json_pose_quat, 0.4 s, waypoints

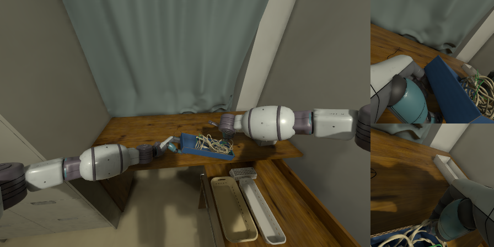R 786 -279 164, 0 -2 -100, 75 -66 1, 0, tips 22 55 152, 24 75 155, 9 55 82. L 720 5 168, 0 -89 -45, -100 0 0, 41, tips 21 -27 153, 30 -89 155, 6 -89 154. Base. Head 0 36. Camera 173 0 750, 81 0 -58, 0 -100 0
{"right": {"position": [0.786, -0.279, 0.164], "rotation": [0.008, 0.912, 0.411, -0.001], "gripper": 0.000, "thumb": [0.022, 0.055, 0.152], "index": [0.024, 0.075, 0.155], "middle": [0.009, 0.055, 0.082]}, "left": {"position": [0.720, 0.005, 0.168], "rotation": [0.371, 0.600, -0.604, 0.371], "gripper": 0.041, "thumb": [0.021, -0.027, 0.153], "index": [0.030, -0.089, 0.155], "middle": [0.006, -0.089, 0.154]}, "base": [0.000, 0.000, 0.000], "head": [0.002, 0.621]}

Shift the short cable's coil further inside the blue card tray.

{"right": {"position": [0.785, -0.277, 0.163], "rotation": [0.007, 0.912, 0.409, -0.005], "thumb": [0.022, 0.061, 0.150], "index": [0.025, 0.068, 0.153], "middle": [0.009, 0.055, 0.080]}, "left": {"position": [0.727, 0.012, 0.153], "rotation": [0.367, 0.600, -0.615, 0.359], "gripper": 0.040}, "base": [-0.001, 0.000, -0.001]}
